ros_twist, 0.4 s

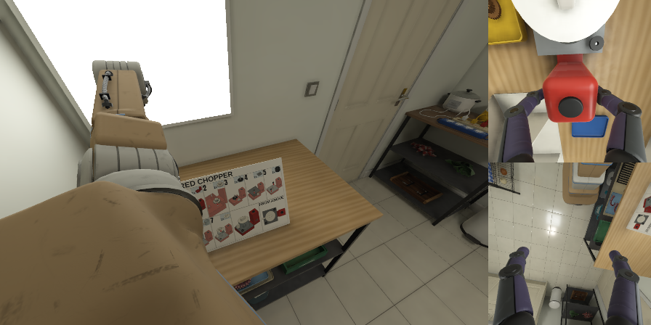R 409 -136 559, 0 0 -100, 0 100 0, 126, tips 0 -74 146, 0 74 147. L 48 675 114, 0 -1 -100, 24 97 -1, 65, tips 0 43 146, 0 -39 146. Base. Head 57 40. Camera 59 76 721, 41 64 -65, 84 -54 0

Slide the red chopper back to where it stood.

right_twist: {linear: {x: 0.000, y: 0.000, z: 0.000}, angular: {x: 0.00, y: 0.00, z: 0.00}}
right_gripper: {position: 0.126}
right_thumb: {thumb_x: 0.000, thumb_y: 0.000, thumb_z: 0.000}
right_index: {index_x: 0.000, index_y: 0.000, index_z: 0.000}
left_twist: {linear: {x: -0.002, y: 0.005, z: 0.008}, angular: {x: 0.00, y: 0.00, z: 0.00}}
left_gripper: {position: 0.049}
left_thumb: {thumb_x: 0.000, thumb_y: -0.038, thumb_z: -0.013}
left_index: {index_x: 0.000, index_y: 0.045, index_z: -0.023}
cmd_vel: {linear: {x: 0.000, y: 0.000}, angular: {z: 0.000}}
head: {pan: 0.00, tilt: 0.00}
